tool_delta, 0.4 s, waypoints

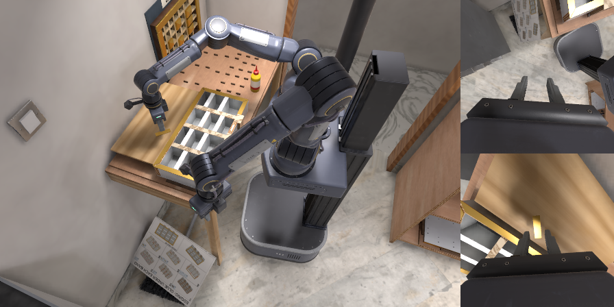R -293 941 784, 0 100 0, -40 0 92, 31. L -61 827 362, 0 100 1, 72 -1 69, 40. Base. Camera 1879, -1 83 56, 100 2 0

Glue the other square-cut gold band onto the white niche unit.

R500500540500500500500 L500500500500500500500 B500500500
